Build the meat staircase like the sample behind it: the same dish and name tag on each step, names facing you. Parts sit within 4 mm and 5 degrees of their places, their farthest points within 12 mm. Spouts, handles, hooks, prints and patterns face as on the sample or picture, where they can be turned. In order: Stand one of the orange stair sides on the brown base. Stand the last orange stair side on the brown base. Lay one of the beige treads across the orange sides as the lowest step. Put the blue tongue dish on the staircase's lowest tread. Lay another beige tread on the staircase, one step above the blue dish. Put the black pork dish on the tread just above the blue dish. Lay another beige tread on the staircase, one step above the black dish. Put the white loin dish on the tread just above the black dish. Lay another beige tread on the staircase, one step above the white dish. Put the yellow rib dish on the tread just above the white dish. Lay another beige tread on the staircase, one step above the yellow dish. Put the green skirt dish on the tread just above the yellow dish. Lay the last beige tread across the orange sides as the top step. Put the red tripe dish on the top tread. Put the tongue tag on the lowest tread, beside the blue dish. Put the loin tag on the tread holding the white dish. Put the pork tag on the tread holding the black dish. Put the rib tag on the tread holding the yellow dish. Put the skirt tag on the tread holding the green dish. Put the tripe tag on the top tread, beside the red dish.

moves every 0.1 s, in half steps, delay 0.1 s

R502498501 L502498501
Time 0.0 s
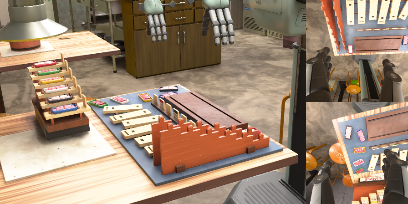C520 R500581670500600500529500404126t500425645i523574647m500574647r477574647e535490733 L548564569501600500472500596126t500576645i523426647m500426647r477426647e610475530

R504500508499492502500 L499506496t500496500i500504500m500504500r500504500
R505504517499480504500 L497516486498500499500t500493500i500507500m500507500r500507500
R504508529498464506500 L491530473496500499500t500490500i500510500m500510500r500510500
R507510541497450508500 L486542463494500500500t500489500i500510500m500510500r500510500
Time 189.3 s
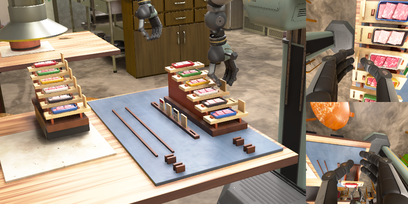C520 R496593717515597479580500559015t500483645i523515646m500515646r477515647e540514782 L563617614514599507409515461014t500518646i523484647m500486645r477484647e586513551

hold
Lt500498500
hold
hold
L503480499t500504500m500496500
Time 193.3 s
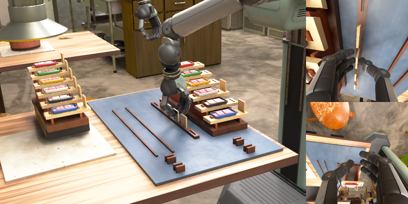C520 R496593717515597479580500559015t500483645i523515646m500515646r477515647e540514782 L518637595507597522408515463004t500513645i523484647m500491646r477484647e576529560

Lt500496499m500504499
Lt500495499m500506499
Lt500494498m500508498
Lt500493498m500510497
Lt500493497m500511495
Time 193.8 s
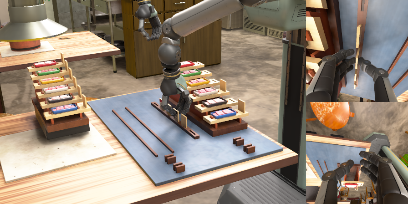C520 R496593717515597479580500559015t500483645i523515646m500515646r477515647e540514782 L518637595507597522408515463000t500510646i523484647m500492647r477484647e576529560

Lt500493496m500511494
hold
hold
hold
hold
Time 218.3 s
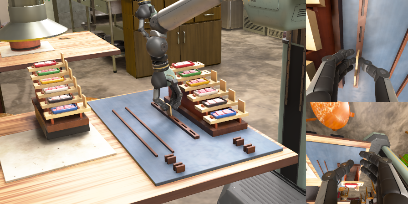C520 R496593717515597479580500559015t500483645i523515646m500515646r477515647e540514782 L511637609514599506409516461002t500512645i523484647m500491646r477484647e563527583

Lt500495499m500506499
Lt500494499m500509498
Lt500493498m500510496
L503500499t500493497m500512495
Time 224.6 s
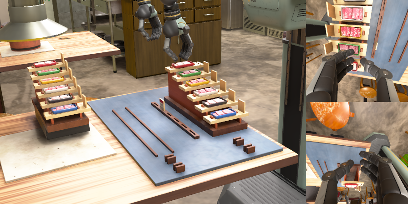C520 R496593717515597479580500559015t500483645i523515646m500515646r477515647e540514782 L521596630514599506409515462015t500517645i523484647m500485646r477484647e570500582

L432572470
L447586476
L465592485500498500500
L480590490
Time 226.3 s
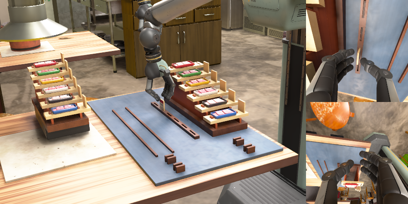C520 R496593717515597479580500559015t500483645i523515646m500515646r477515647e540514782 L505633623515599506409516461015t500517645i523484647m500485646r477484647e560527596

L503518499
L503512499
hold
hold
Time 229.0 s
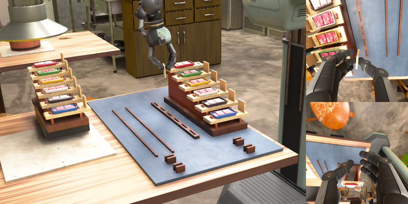C520 R496593717515597479580500559015t500483645i523515646m500515646r477515647e540514782 L509600627515599501401515495000t500510646i523484647m500493646r477484647e564505596

L533444528499570502500
L535454529501574503500
L536466527502572501500
L536472527500574500500
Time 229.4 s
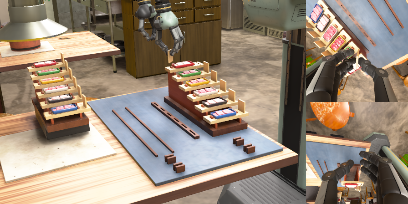C520 R496593717515597479580500559015t500483645i523515646m500515646r477515647e540514782 L516589634512599493412513546000t500510646i523484647m500493646r477484647e569491601

L538478528500574500500
L538484528502574501500
L536490527503574499500
L537492525502574501500
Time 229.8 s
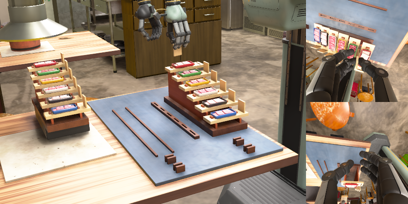C520 R496593717515597479580500559015t500483645i523515646m500515646r477515647e540514782 L523585640506599489450513586000t500510646i523484647m500493646r477484647e574482604

L538496526502574501500
L538500526502574501500
L537504525503574499500
L535508524503574499500
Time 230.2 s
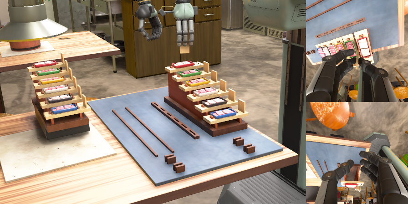C520 R496593717515597479580500559015t500483645i523515646m500515646r477515647e540514782 L531585645499599488503512599000t500510646i523484647m500493646r477484647e579476606

L536510522501576498500
L538512523500574500500
L535516524502574501500
L534522521503574499500
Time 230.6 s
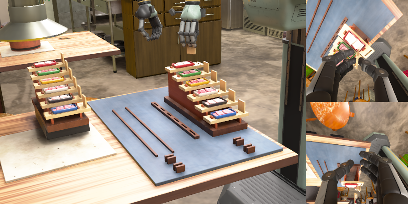C520 R496593717515597479580500559015t500483645i523515646m500515646r477515647e540514782 L538588651494599490555511582000t500510646i523484647m500493646r477484647e582472608

L532526521501570498500
L529528519500562500500
L521530515500546500500
L514528507501526498500
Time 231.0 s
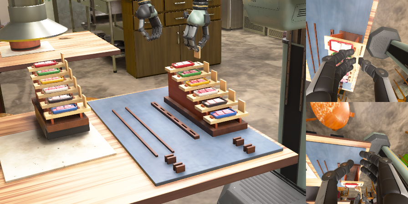C520 R496593717515597479580500559015t500483645i523515646m500515646r477515647e540514782 L544594655491599494588511546000t500510646i523484647m500493646r477484647e583471611

L508518502501512498500
hold
hold
hold
hold
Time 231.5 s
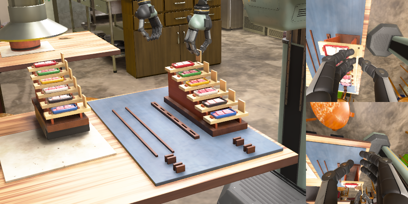C520 R496593717515597479580500559015t500483645i523515646m500515646r477515647e540514782 L545597656491600496592510539000t500510646i523484647m500493646r477484647e582472612

L500502500
L498504499
L501506498501498498500
L501506498
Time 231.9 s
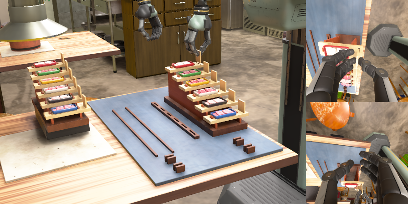C520 R496593717515597479580500559015t500483645i523515646m500515646r477515647e540514782 L544598656491600496591510539000t500510646i523484647m500493646r477484647e581473612

L503508499
L503510499
L503510499
L503508499
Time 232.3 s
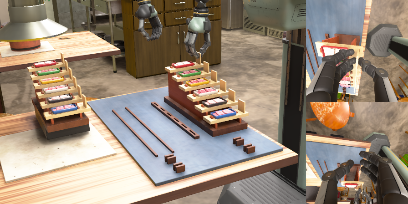C520 R496593717515597479580500559015t500483645i523515646m500515646r477515647e540514782 L544600656492600496591509540000t500510646i523484647m500493646r477484647e580474612

L503504499
hold
hold
Lt500505500m500495500
Lt500508500m500493500
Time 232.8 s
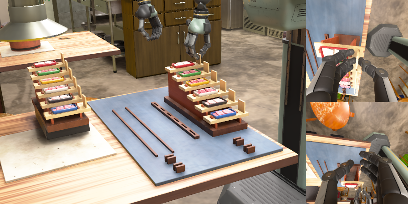C520 R496593717515597479580500559015t500483645i523515646m500515646r477515647e540514782 L544601656492600496591509540000t500510646i523484647m500493646r477484647e579475612

Lt500510499m500493499
Lt500506500m500495500
Lt500499500m500500501
Lt500496500m500502501
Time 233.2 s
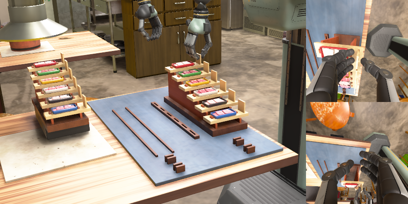C520 R496593717515597479580500559015t500483645i523515646m500515646r477515647e540514782 L544601656492600496591509540015t500519645i523484647m500486646r477484647e579475612

Lt500495500
hold
hold
hold
L503490499t500502500i500501500m500497500r500501500
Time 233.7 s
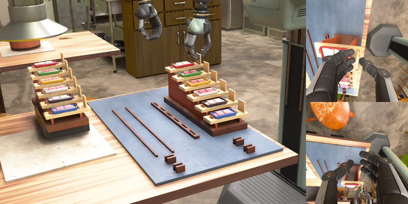C520 R496593717515597479580500559015t500483645i523515646m500515646r477515647e540514782 L544601656492600496591509540008t500514645i523484647m500488647r477484647e579475612

L503480499t500503500i500501500m500496500r500501500
L503466499i500501500r500501500
L503454499i500499500m500498500r500499500
L503456499i500499500r500499500
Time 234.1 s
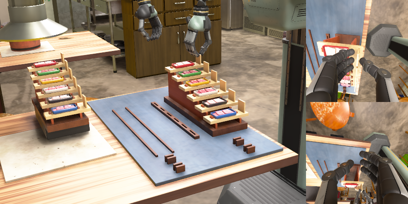C520 R496593717515597479580500559015t500483645i523515646m500515646r477515647e540514782 L544597656492600496591509540013t500516645i523485647m500485647r477485647e581473611

L503466499
L503480499
hold
hold
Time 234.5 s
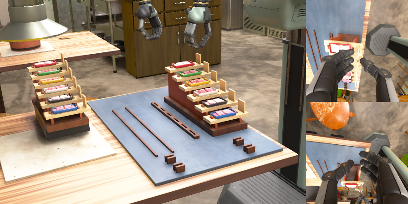C520 R496593717515597479580500559015t500483645i523515646m500515646r477515647e540514782 L544590656492600496591509540014t500517645i523484647m500485647r477484647e585469610

hold
Rt500496500i500504500m500504500r500504500 L506490487501492498500t500503500i500498500m500497500r500498500
Rt500493500i500507500m500507500r500507500 L510480471501482498500t500507500i500494500m500494500r500494500
Rt500490500i500510500m500510500r500510500 L515480447498466499500t500510500i500491500m500491500r500491500
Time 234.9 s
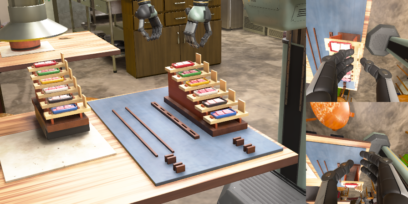C520 R496593717515597479580500559020t500480645i523518646m500518646r477518647e540514782 L545588654493600496589508546019t500519645i523483647m500482647r477483647e586468607

Rt500488500i500511500m500511500r500511500 L521488428497450496500t500512499i500489500m500489500r500489500e516492459
Rt500488500i500512500m500512500r500512500 L522494415498440495500t500512499i500488500m500488500r500488500
Rt500487500i500512500m500512500r500512500 L523498409498436495500t500512500i500488500m500488500r500488500
Rt500487500i500512500m500512500r500512500 L524500407496434494500t500513500i500488500m500488500r500488500
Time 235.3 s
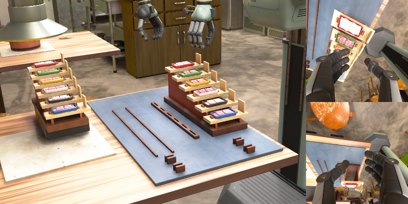C520 R496593717515597479580500559043t500469645i523529647m500530646r477530647e540514782 L548586639498600493567507574041t500530645i523471647m500471647r477471647e589467599

Rt500487500i500512500m500512500r500512500 L524500407498434495500t500513500i500488500m500488500r500488500
Rt500487500i500512500m500512500r500512500 L524502407498434495500t500513500i500488500m500488500r500488500
Rt500487500i500512500m500512500r500512500 L522502406499434493500t500513500i500488500m500488500r500488500e524510434
Rt500487500i500512500m500512500r500512500 L522502406501434494500t500513500i500488500m500488500r500488500e527522420
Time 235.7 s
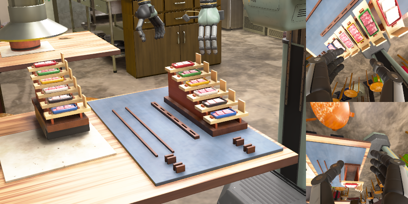C520 R496593717515597479580500559070t500455645i523543647m500544647r477543647e540514782 L553587619506600493524505597068t500544645i523457647m500457647r477457647e593469583

Rt500487500i500512500m500512500r500512500 L522502406500434496500t500513500i500488500m500488500r500488500e529538403
Rt500487500i500512500m500512500r500512500 L523504404503434495500t500513500i500488500m500488500r500488500e533556394
Rt500487500i500512500m500512500r500512500 L522504406503436495500t500513500i500488500m500488500r500488500e539566394
Rt500488500i500512500m500512500r500512500 L523504404503434495500t500512500i500488500m500488500r500488500e547570401
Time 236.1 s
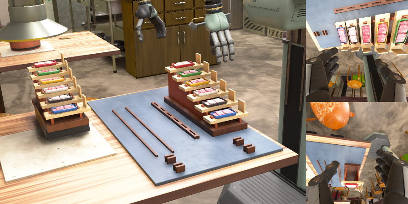C520 R496593717515597479580501559099t500441646i523558647m500558647r477558647e540514782 L558588599513599500474503597097t500558645i523443647m500443647r477443647e601476562

Rt500490500i500512500m500512500r500511500 L522504406503436495500t500513499i500489499m500489499r500489499e555562416
Rt500490500i500507501m500510500r500508500 L524506407504436497500t500512499i500489499m500492500r500492500e564548434
Ri500506500r500506500 L525506405504434497500t500507500m500492499r500492499
Rt500495500 L523504404504434497500m500495500r500495500
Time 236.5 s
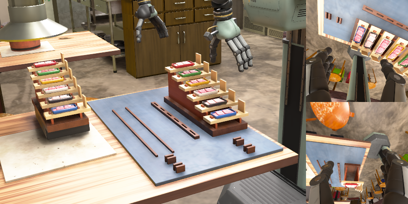C520 R496593717515597479580500559126t500429646i523571647m500573647r477571647e540514782 L563589579514599510432502573124t500572645i523429646m500430647r477430647e614490543

Rt500497499 L523506404505436498500t500503500
Rr500501500 L525506405505436498500t500502500
L525506405504434500500
L525506405504434500500e568536476
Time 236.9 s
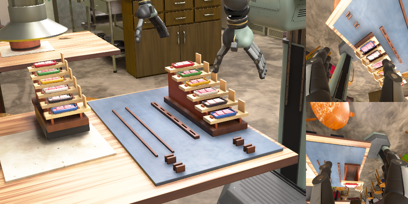C520 R496593717515597479580500559126t500425645i523574647m500574647r477574647e540514782 L567591558508598520405501532126t500575645i523426646m500426647r477426647e630498533

L525506405504436500500e565534481
L524506411504438502500e558534487
L521506421504444502500
L518504437504456502500
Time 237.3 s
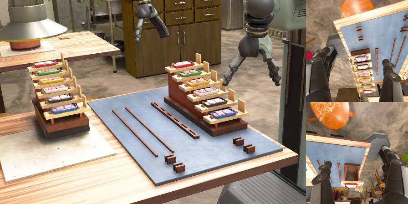C520 R496593717515597479580500559126t500425645i523574647m500574647r477574647e540514782 L572592537495597525402500480126t500576645i523426646m500426647r477426647e648509528

L513502455501470503500
L508500479499484502500
hold
L501498503
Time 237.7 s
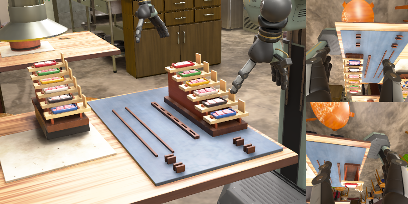C520 R496593717515597479580500559126t500425645i523574647m500574647r477574647e540514782 L574593531490596525406500466126t500576645i523426646m500426647r477426647e652512528

hold
hold
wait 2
L501498503
hold
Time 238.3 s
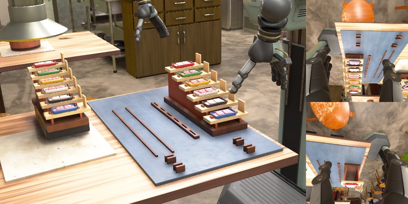C520 R496593717515597479580500559126t500425645i523574647m500574647r477574647e540514782 L574593531491596525406500466126t500576645i523426646m500426647r477426647e652512528

hold
hold
hold
hold
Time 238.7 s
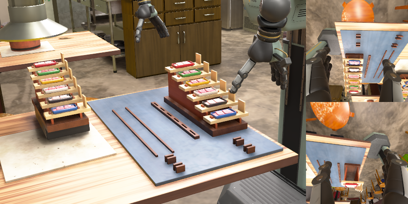C520 R496593717515597479580500559126t500425645i523574647m500574647r477574647e540514782 L574593531491596525406500466126t500576645i523426646m500426647r477426647e652512528

hold
hold
hold
hold
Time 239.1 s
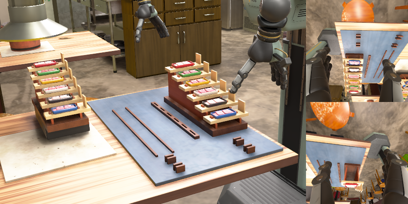C520 R496593717515597479580500559126t500425645i523574647m500574647r477574647e540514782 L574593531491596525406500466126t500576645i523426646m500426647r477426647e652512528

done
